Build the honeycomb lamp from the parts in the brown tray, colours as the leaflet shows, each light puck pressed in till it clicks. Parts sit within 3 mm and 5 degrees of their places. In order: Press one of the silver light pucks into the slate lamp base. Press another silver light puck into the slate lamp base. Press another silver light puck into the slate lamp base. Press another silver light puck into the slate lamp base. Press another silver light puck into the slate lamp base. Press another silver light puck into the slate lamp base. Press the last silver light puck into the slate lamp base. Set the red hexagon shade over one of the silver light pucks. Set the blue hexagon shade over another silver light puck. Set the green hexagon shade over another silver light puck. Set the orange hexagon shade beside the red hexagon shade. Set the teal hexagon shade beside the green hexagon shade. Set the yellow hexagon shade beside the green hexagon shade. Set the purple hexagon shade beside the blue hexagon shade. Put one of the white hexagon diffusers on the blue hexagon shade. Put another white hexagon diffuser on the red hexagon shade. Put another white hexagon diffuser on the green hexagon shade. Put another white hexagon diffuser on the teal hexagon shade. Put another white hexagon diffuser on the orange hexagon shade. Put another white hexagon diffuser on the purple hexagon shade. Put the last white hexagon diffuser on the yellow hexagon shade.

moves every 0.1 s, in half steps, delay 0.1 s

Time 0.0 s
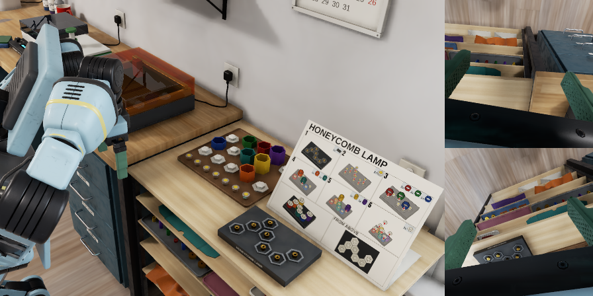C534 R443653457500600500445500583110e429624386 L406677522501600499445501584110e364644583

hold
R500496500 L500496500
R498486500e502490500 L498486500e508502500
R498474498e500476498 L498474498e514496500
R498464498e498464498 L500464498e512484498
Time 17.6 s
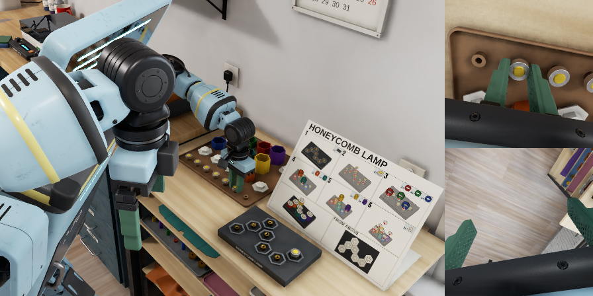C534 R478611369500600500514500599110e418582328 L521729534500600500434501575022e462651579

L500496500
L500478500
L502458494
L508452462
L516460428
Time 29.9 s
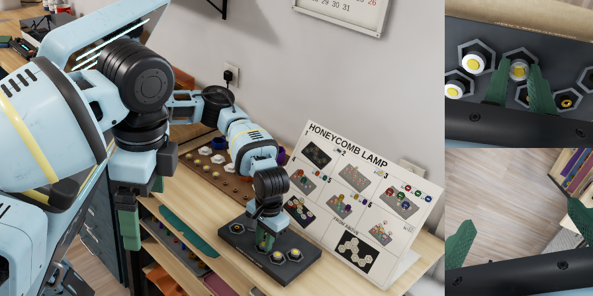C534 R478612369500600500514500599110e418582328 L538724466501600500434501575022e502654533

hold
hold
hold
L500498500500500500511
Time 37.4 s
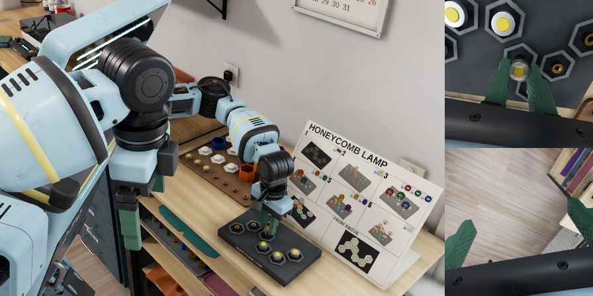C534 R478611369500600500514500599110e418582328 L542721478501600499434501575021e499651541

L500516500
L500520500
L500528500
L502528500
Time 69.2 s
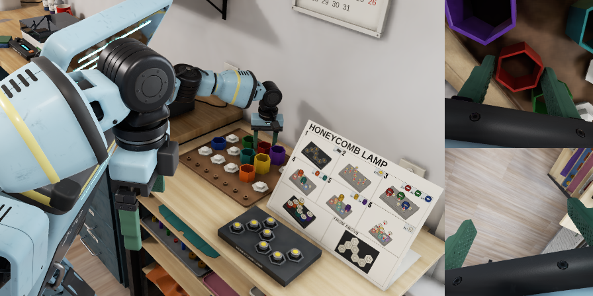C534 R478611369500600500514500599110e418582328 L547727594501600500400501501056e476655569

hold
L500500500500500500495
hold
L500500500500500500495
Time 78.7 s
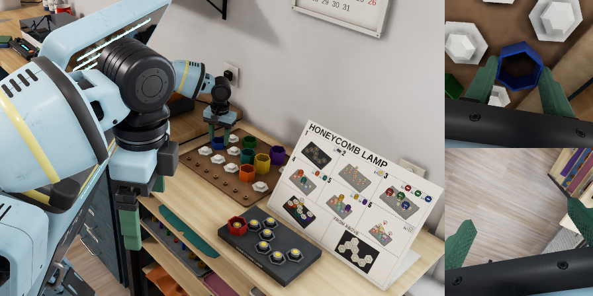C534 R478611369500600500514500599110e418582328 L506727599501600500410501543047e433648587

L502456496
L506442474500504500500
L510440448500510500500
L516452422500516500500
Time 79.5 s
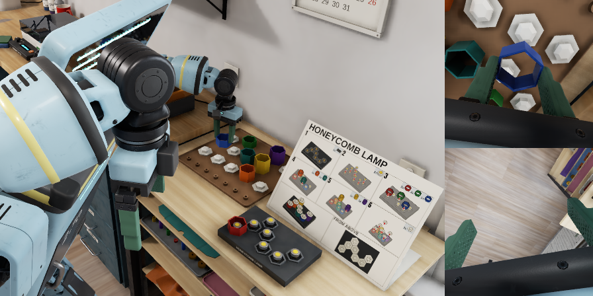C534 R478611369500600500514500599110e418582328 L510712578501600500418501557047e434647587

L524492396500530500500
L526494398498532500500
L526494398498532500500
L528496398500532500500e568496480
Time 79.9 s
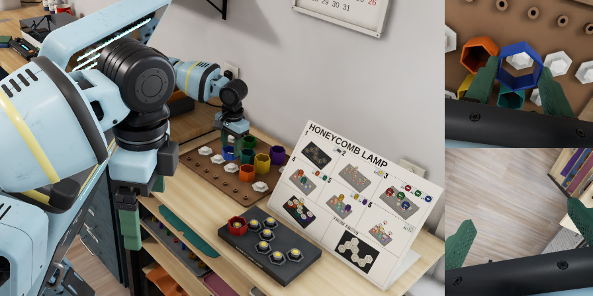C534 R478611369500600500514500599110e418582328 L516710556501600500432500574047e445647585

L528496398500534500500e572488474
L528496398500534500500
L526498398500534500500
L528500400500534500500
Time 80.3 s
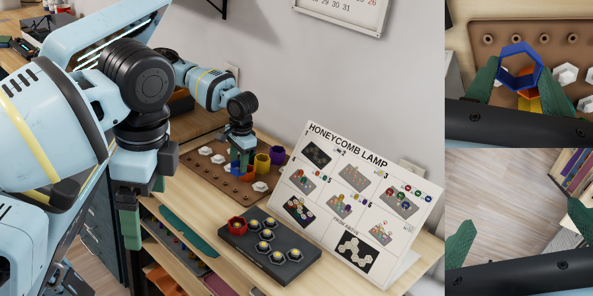C534 R478611369500600500514500599110e418582328 L522709533501600500453500588047e461646579

L530500400498536500500
L530502398498536500500
L532500398500534500500e576494434
L532502398500532498500e572492430
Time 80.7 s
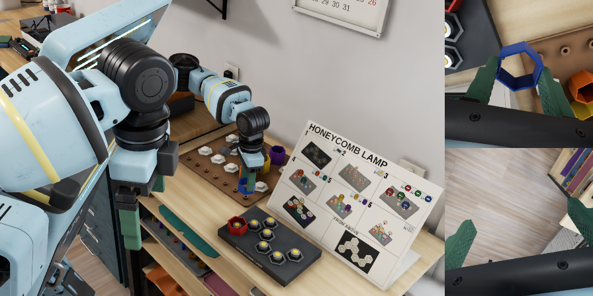C534 R478611369500600500514500599110e418582328 L529709511500600500478500597047e478646569

L532502398500532498500e568496424
L532504400500530500500e562502422
L534502400500528500500e556502418
L534508400500528500500e552506412
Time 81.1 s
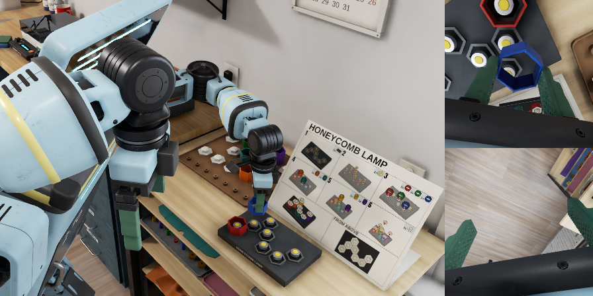C534 R478611369500600500514500599110e418582328 L537710487500600500504500600047e496645548

L534508400500526498500e546506408
L532512402498522498500e538508410
L532512408498520498500
L526516430500514500500
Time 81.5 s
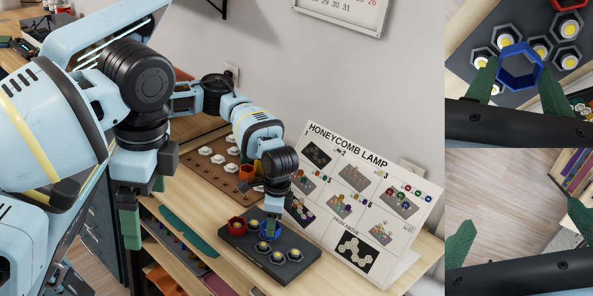C534 R478611369500600500514500599110e418582328 L543711468500600500520500598047e503646533

L516516454500508500500
L508510480
hold
L500500500
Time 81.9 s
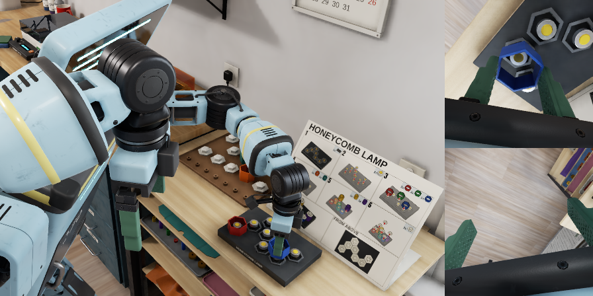C534 R478612369500600500514500599110e418582328 L547714457500600500527500596047e506649521

hold
hold
hold
L498506500
L498514500
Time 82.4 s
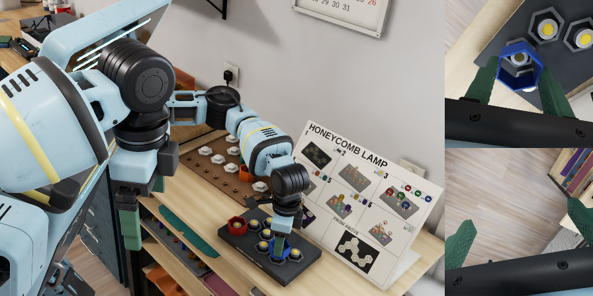C534 R478611369500600500514500599110e418582328 L547714457501600500527500596047e506649521

L498520500
L500520500
L500518500
L500514500
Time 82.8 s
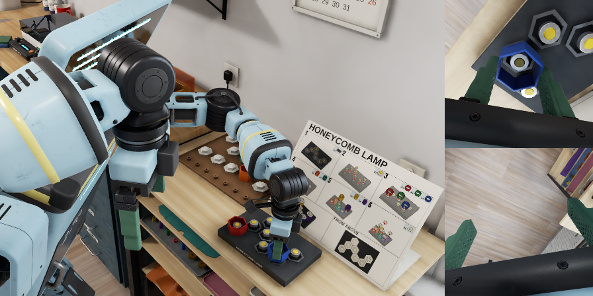C534 R478611369500600500514500599110e418582328 L547718457500600500527500596047e506651521

L500512500
L500512500
L500510500
L500510500
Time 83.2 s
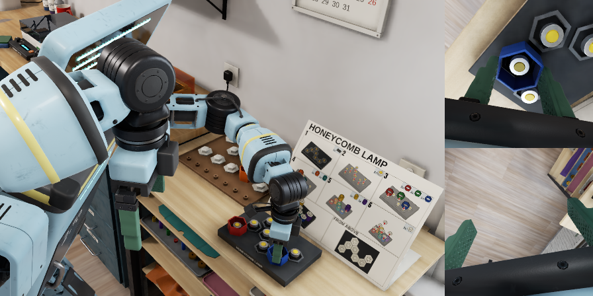C534 R478611369500600500514500599110e418582328 L547721457501600500527500596047e506652521

hold
hold
hold
L500504500500500500510
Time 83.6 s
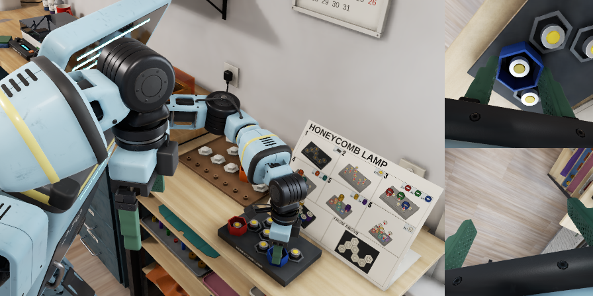C534 R478611369500600500514500599110e418582328 L547722457500600500527500596047e506653521

L500504500500500500509
hold
hold
L500486500
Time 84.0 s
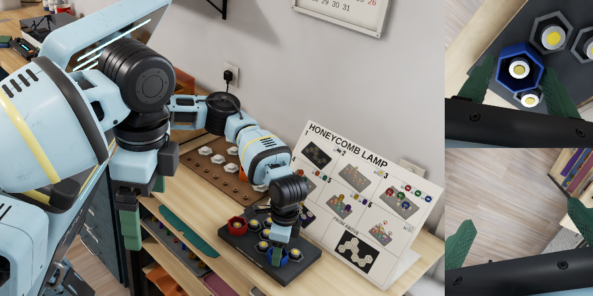C534 R478611369500600500514500599110e418582328 L547722457500600500527500596056e506653521

L500466502
L490456522500496500500e496470528
L472464556500492500500e484472566
L462476584500488500500e472480592
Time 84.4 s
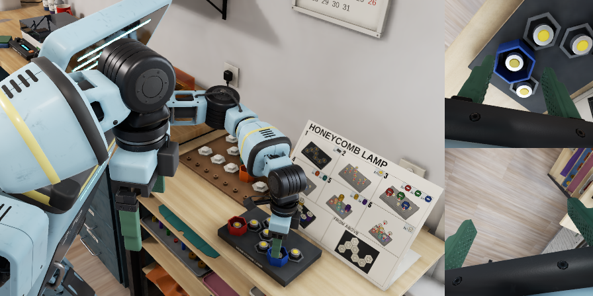C534 R478612369500600500514500599110e418582328 L545716460501600500525500597056e505650523

L458484598500486502500e464486598
L460490598500484502500
L464492598500480502500
L466492600500478500500
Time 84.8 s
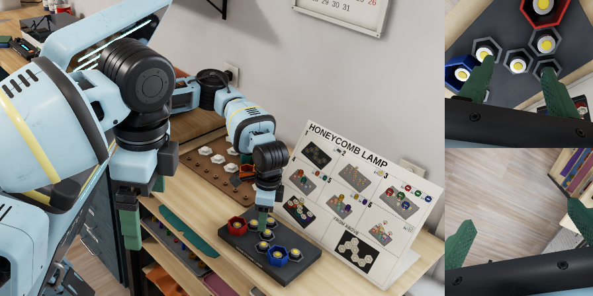C534 R478611369500600500514500599110e419583328 L536712481501600499514501599056e498647543

L468494602500478500500
L472496602500478502500e438494574
L476498602500478502500e436494566
L480498602500476500500e432498562
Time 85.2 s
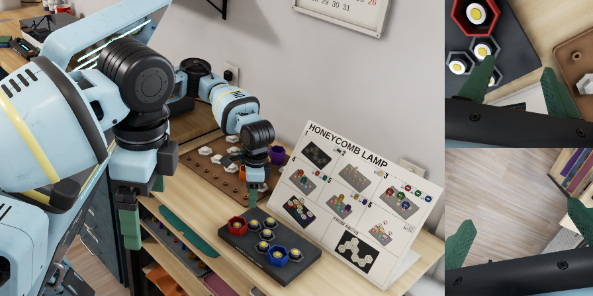C534 R478611369500600500514500599110e418582328 L529711505500600499495501600056e481646565

L482498604502476500500
L484498604502476502500
L488498604500474502500
L492500604500474500500
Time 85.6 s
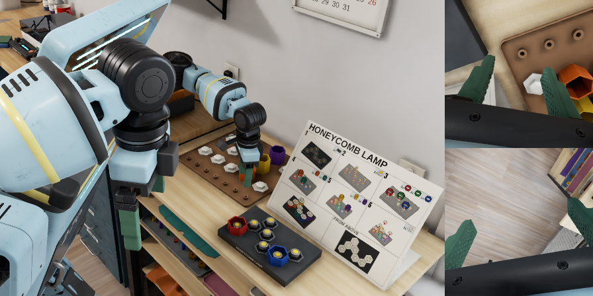C534 R478612369500600500514500599110e418582328 L526710528500600499477501597056e466646576

L496502604500476500500
L500502606500476500500
L504502606500474500500
L506504606502476500500
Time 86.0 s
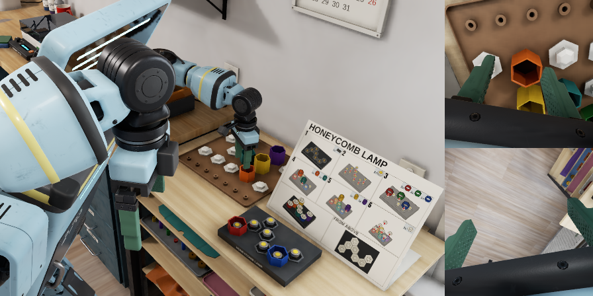C534 R478611369500600500514500599110e418582328 L525711551500600499459501591056e455647582

L508504606502476500500
L512504604500478500500
L516506602500480500500
L518510604502480500500
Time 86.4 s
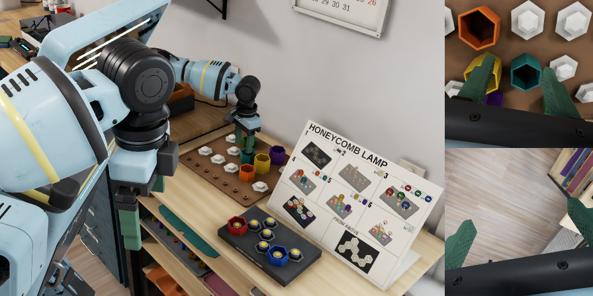C534 R478611369500600500514500599110e418582328 L527712574500600499444501583056e452648583

L522512602502480500500
L524514600500482500500e528498490
L526518596500484500500e538498482
L524520580502488498500
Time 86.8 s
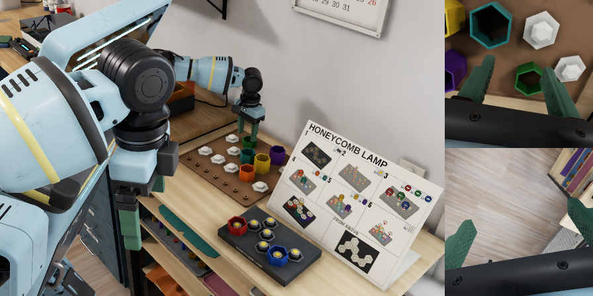C534 R478612369500600500514500599110e418582328 L531715593500600499434501575056e455648582

L516526552502494500500
L510522528502498500500
L506510510
hold
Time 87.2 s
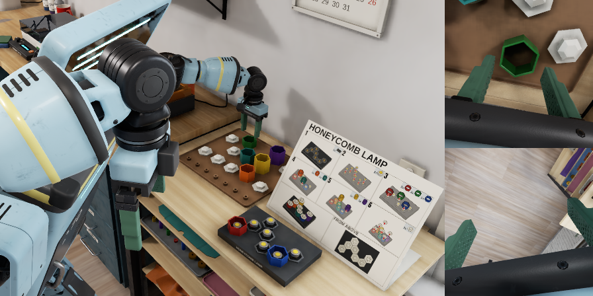C534 R478612369500600500514500599110e418582328 L534719603500600499431501573056e463649578

hold
hold
L500516500
L500532498500498500500
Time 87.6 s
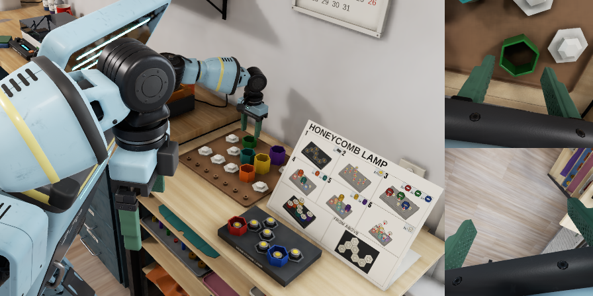C534 R478611369500600500514500599110e418582328 L534719603500600500431501573056e463649578

L500538498
L500532500
L500520500
L500510500
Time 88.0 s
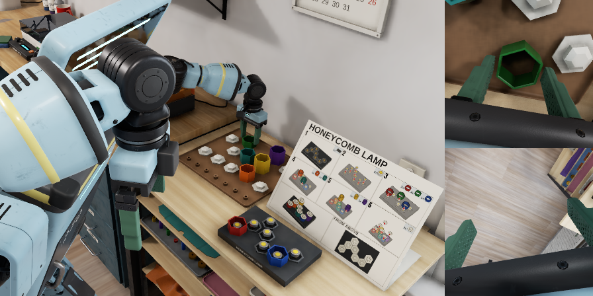C534 R478611369500600500514500599110e418582328 L534727603500600500431500572056e464652577

hold
hold
L500500500500500500495
hold
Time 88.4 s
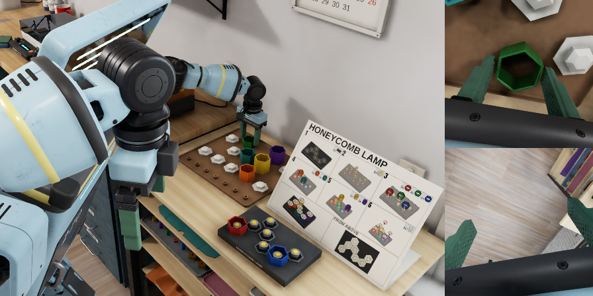C534 R478611369500600500514500599110e418582328 L534727603500600500431501572056e465652577

L500500500500500500495
hold
L500500500500500500495
hold
L500496500500500500495
L500476500500500500504
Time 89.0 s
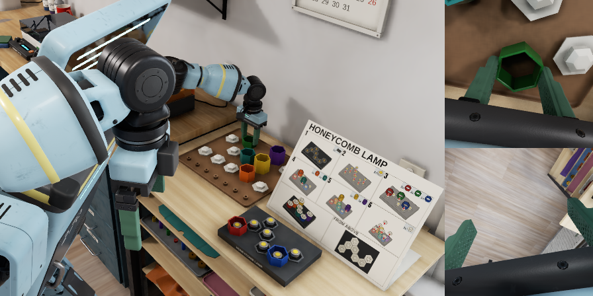C534 R478611369500600500514500599110e418582328 L534727603500600500431501572047e464652577

L498454494500502500500
L490440466500512500500
L480440438500524500500
L476452420500532500500
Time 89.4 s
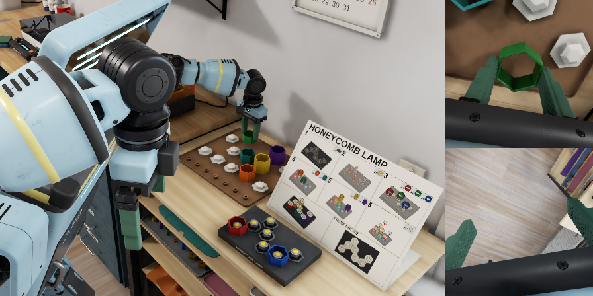C534 R478611369500600500514500599110e418582328 L533719600500600500433501574047e461649579

L476468414500536500500
L480480416498538500500
L482484418498538502500
L484488422500536502500
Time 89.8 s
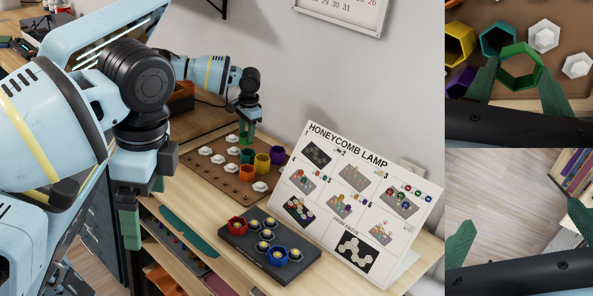C534 R478611369500600500514500599110e418582328 L529711583501600500455501589047e452647583

L488490424500536500500
L490494426498538500500
L492494430498538500500
L494494430500538500500
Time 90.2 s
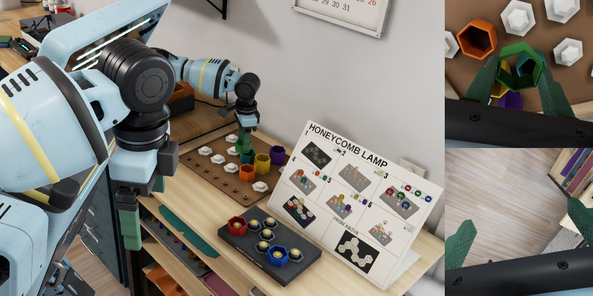C534 R478611369500600500514500599110e418582328 L526709566501600500481500598047e451647583

L496494432500536500500e522494494
L496496432500536502500e524490492
L498496432500536500500
L500498432500538500500
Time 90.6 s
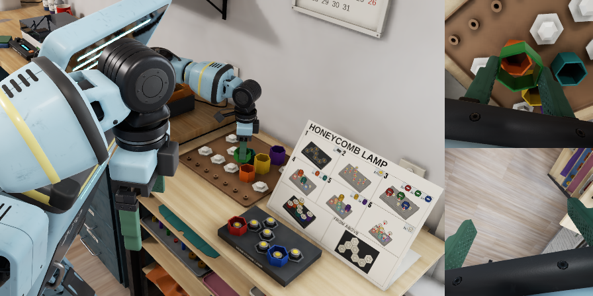C534 R478612369500600500514500599110e418582328 L525708551500600500509500600047e455646582

L502498434498538500500
L504498434498536500500
L506498434500536500500
L506500434500536500500
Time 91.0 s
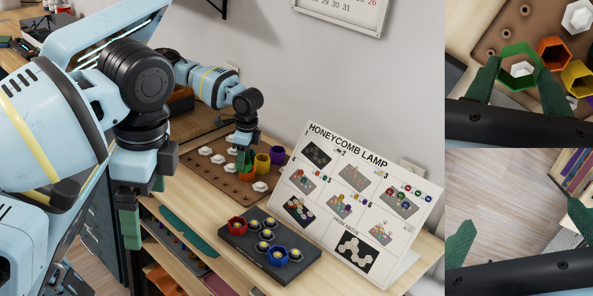C534 R478611369500600500514500599110e418582328 L525707537501600499536500593047e461646579

L508500434500536500500
L510500432500536500500
L512502430500538500500e546492468
L514502430500538500500
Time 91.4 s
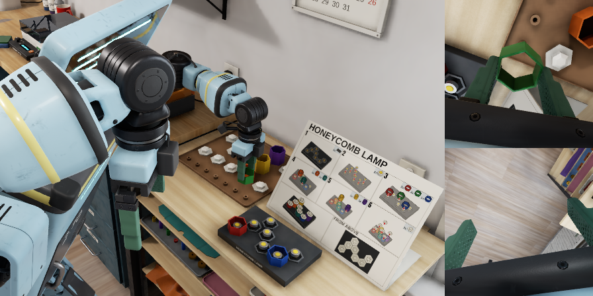C534 R478611369500600500514500599110e418582328 L527707522500600500560500580047e471646574

L516502430500536500500
L516506428500536500500
L522504424498536498500
L524504420498536498500
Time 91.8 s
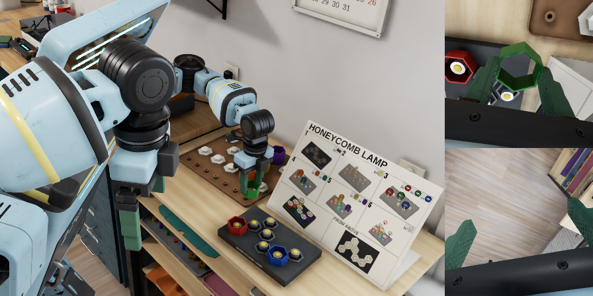C534 R478612369500600500514500599110e418582328 L531708506500600500580500560047e481645565

L526508416500538500500e554496438
L532510414500536500500
L534514414500532500500
L528516430500522498500
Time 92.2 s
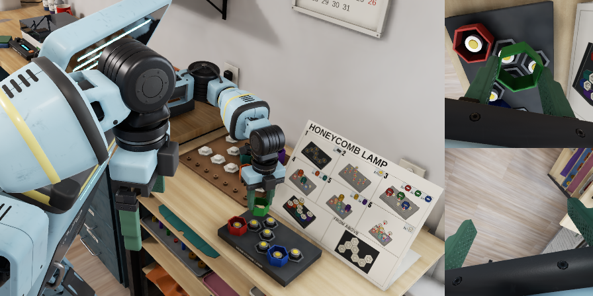C534 R478611369500600500514500599110e418582328 L538710486500600499594500533047e496646547

L520520454500512498500
L510512478
L504504494500502500500
hold
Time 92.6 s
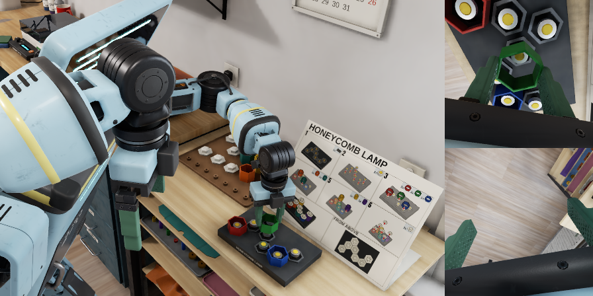C534 R478611369500600500514500599110e418582328 L541713478501600500597500525047e499647541

hold
L500506502
L500514502500500502500
L500522502
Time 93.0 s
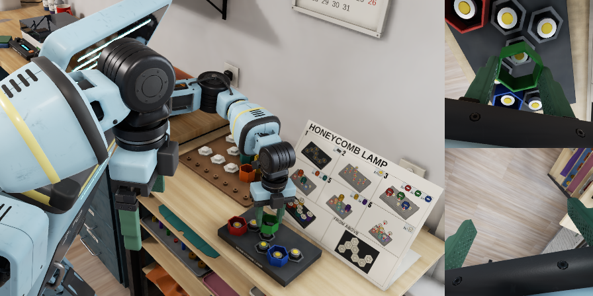C534 R478611369500600500514500599110e418582328 L541714478500600500597500525047e499648541

L500526500
L500524500
L500522500
L500518502
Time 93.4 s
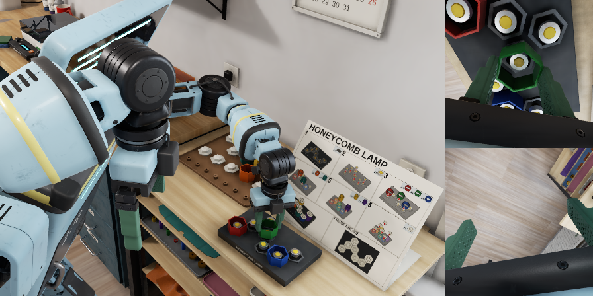C534 R478611369500600500514500599110e418582328 L541718478500600500597501525047e499650541

L500514502
L500510500e502496496
L500508500
L500504500
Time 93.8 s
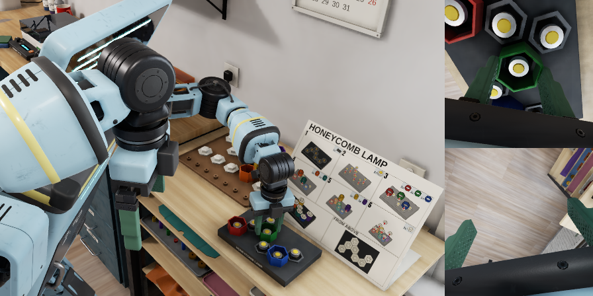C534 R478611369500600500514500599110e418582328 L541722478499600500597501525047e499651540

hold
hold
L500502500500500500510
L500502500500500500509
hold
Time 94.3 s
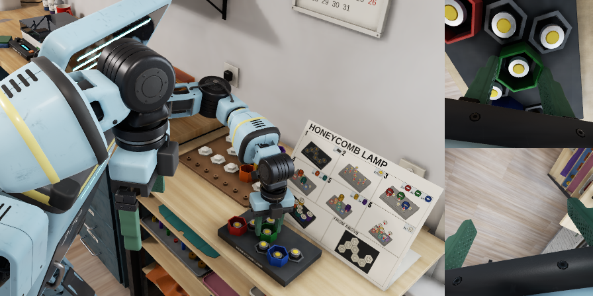C534 R478612369500600500514500599110e418582328 L541722478500600500597500525053e499651540

hold
L498486500
L498462502500498500500
L496444510500490500500
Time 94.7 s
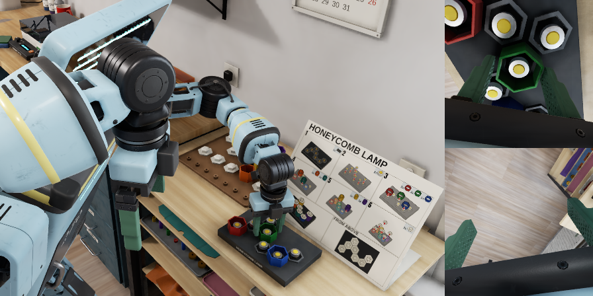C534 R478611369500600500514500599110e418582328 L541720478500600500597500525056e499649541

L488436522500476500500
L480442536502466500500
L476456546500462500500
L476472548500462502500
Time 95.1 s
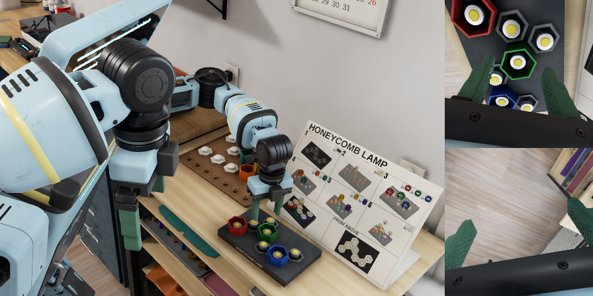C534 R478611369500600500514500599110e418582328 L539709482500600500592500540056e496645546

L478480550500462502500e470488544
L480486550500462500500e470488540
L482492548500462500500
L484494548500462500500
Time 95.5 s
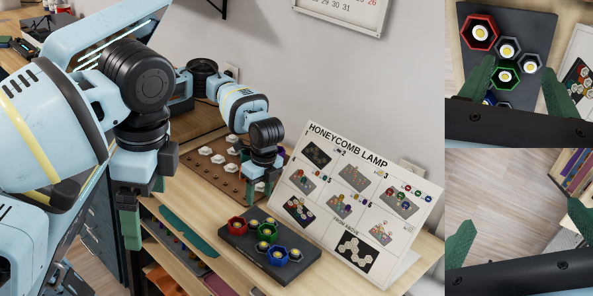C534 R478611369500600500514500599110e418582328 L534704493500600500577500564056e490643556

L484498548500462502500
L486498548500462500500
L488500546500462500500
L490502546502462500500
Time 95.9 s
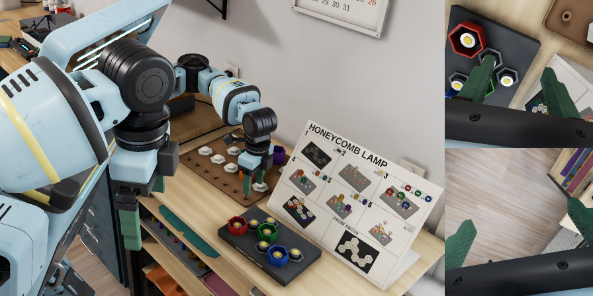C534 R478611369500600500514500599110e418582328 L530703505500600499552500585056e481643566

L490504546502462500500
L492504546500464500500
L494506548500462500500
L496508548500462500500
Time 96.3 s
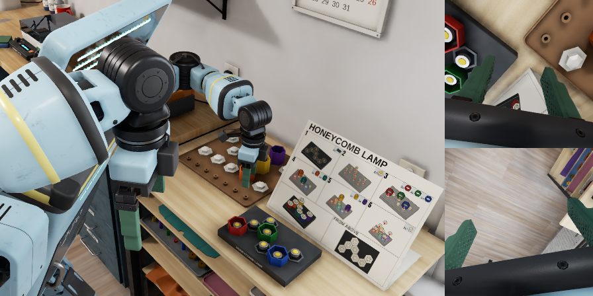C534 R478611369500600500514500599110e418582328 L528703515500600500526500597056e474644571

L496508548500462500500e472498520
L498508548500464500500
L500508548500464500500
L500510550500462500500
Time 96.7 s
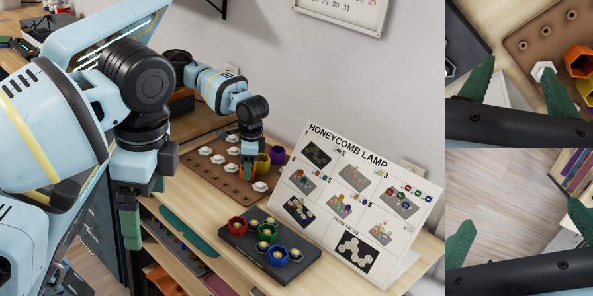C534 R478612369500600500514500599110e418582328 L527705524500600500501500600056e469644574

L500514552500462500500
L502516554500462500500
L506516556500462500500
L508520560500462500500
